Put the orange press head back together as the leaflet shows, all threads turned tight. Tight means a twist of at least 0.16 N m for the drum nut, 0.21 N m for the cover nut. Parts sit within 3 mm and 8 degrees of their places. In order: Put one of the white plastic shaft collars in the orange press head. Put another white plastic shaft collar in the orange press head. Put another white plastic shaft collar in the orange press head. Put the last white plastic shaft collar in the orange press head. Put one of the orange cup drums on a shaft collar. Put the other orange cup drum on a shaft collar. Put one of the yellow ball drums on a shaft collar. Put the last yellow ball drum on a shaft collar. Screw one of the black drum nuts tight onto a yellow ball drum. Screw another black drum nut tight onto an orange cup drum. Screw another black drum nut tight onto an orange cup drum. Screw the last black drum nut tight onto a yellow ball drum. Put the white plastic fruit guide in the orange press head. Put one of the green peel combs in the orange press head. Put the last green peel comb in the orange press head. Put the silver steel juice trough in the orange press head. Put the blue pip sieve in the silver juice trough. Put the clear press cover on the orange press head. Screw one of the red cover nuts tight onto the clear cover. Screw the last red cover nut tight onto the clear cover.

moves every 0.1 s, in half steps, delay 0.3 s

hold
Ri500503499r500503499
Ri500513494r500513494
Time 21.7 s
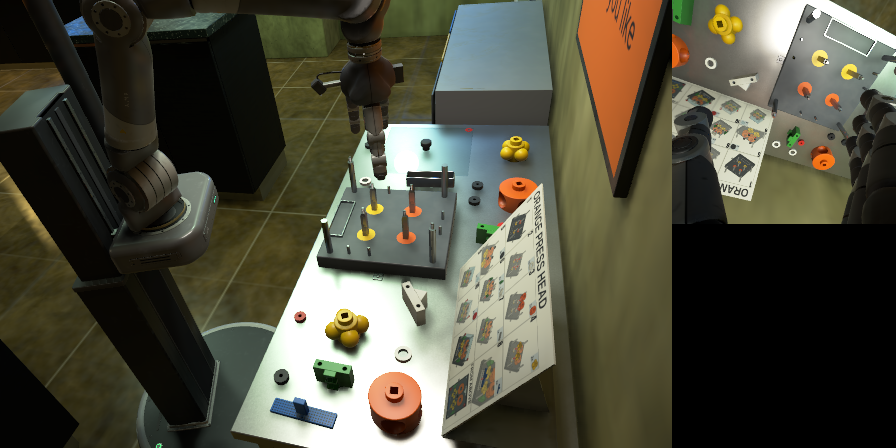C539 R503622462500600500494500600152t500408676i530590678m500590678r470590678e405544463

Ri500520490r500520490
Ri500528482r500528482
Ri500522485r500522485
Ri500515489r500515489
Ri500508494r500508494
hold
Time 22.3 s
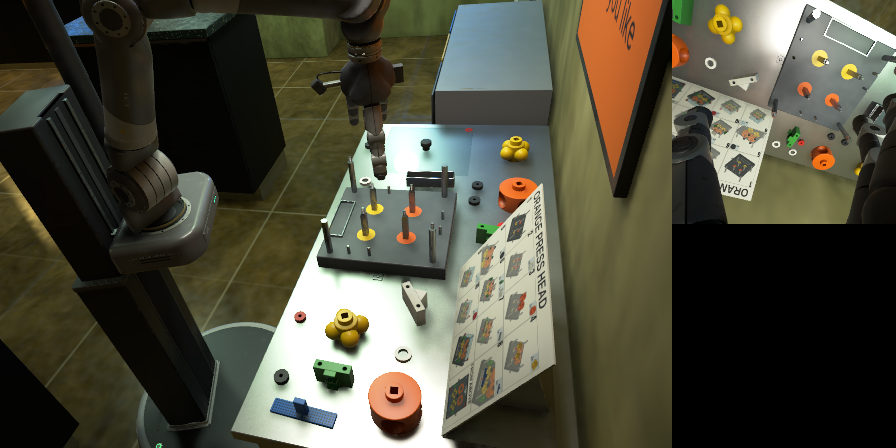C539 R503622462500600500494500600152t500407676i530617663m500590678r470617663e405544463

Rt500501500m500499500
R500504507500496500500t500509500m500491500
R498510518500492500500t500512500m500488500
R495518530500486500500t500511500m500489500
R496522537500482500500t500509499m500490499
R496524545500478500500t500508499m500489499
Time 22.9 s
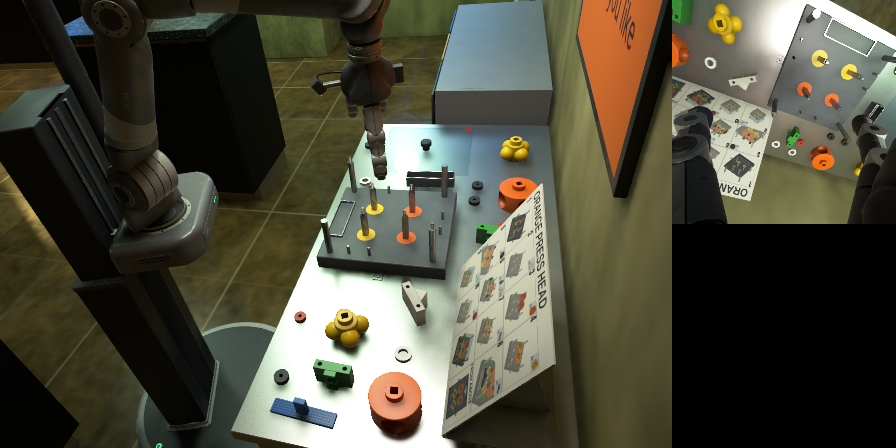C539 R503623463500600500492500600149t500412677i530625657m500585679r470625657e405544463

R496528552500476500500t500507500m500489500
R496532556500474500500t500507500m500488500
R493536560500472500500t500507500m500488500
R495536561501470498500t500508500m500488500
R494536562501470498500t500508500m500488500
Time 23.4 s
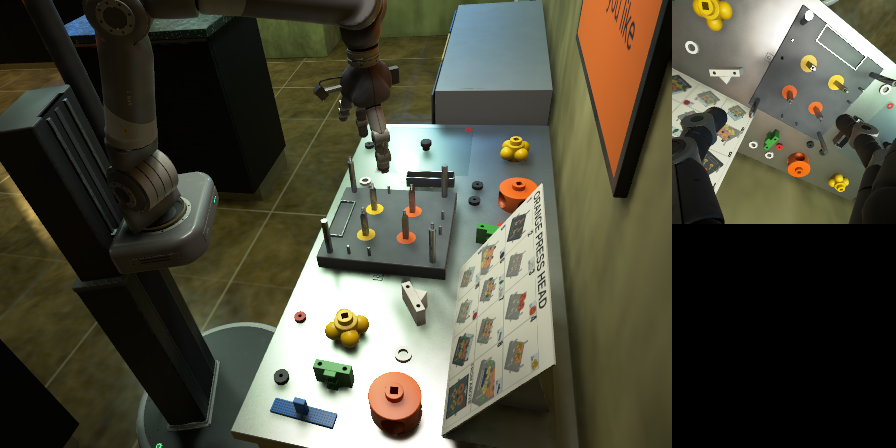C539 R502630475500600500472500596119t500425676i530625657m500567678r470625657e405544466

R494536562500470500500t500508500m500488499
R494534562500470500500t500509499m500488494
R495534561502470501500t500509500m500488489
R494536562502470501500t500510500m500487484
R495536561501472498500t500510500m500496493
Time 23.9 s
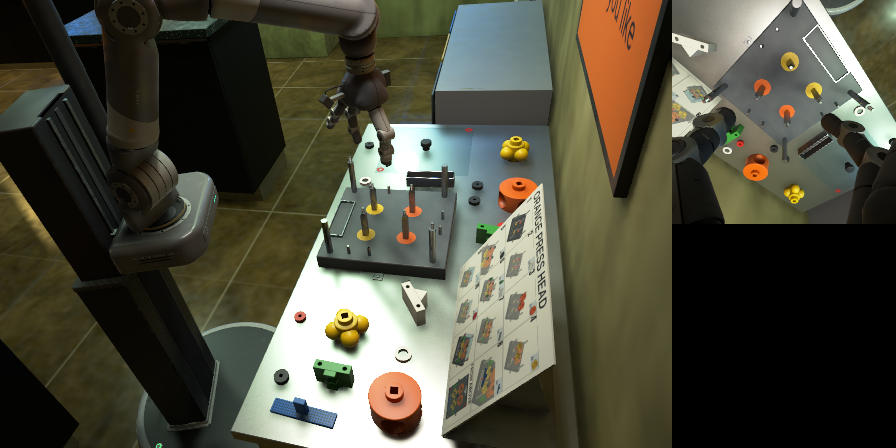C539 R501640492500600499446501584090t500436676i530625657m500549677r470625657e409545468

R495534561501472498500t500510499m500497492
R492534561500470500500t500511493m500499497
R494536562500470500500t500512488
R496536563501470498500t500512484m500499499
R494536562503470499500t500510493i500499501m500495498r500499501
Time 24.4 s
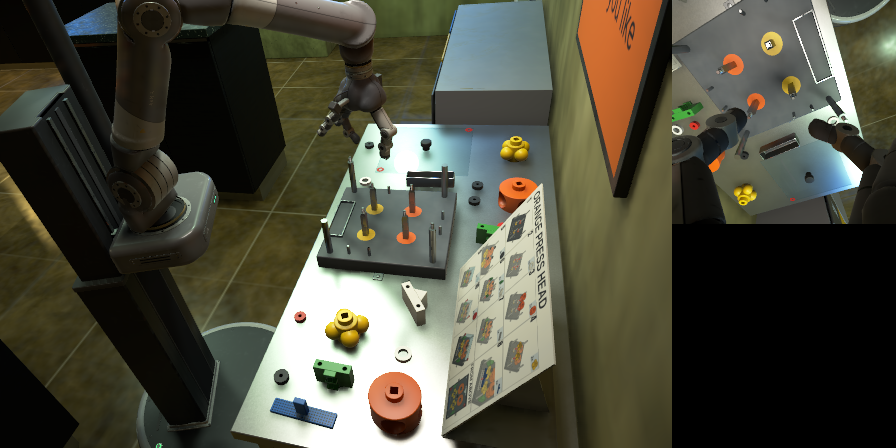C539 R499650510500600500424500565063t500449676i530625657m500536662r470625657e416548470

R493536560500470500500t500509502i500496504m500486495r500496504
R495536561500470500500t500498502i500499500m500501500r500499500
R494536562500472500500t500499495i500501499m500504501r500501499
R493538560501472498500t500498494
R496540556503472499500i500503497r500503497
